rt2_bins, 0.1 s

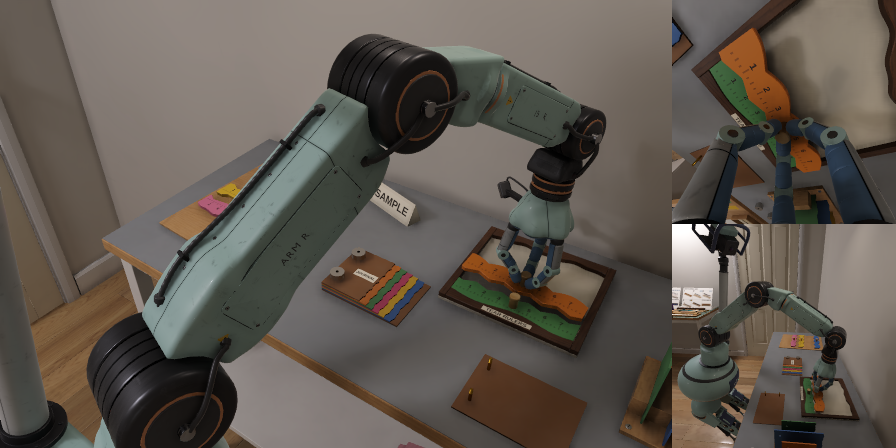R 509 -194 49, -16 0 -99, 52 -85 -8, 8, tips 0 -12 146, 9 6 145, -12 6 146. Base. Camera -214 -358 665, 64 48 -60, 59 -81 -2

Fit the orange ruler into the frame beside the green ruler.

0 128 128 127 129 128 129 255 128 128 128 128 128 128 128 128 128 128 128 128
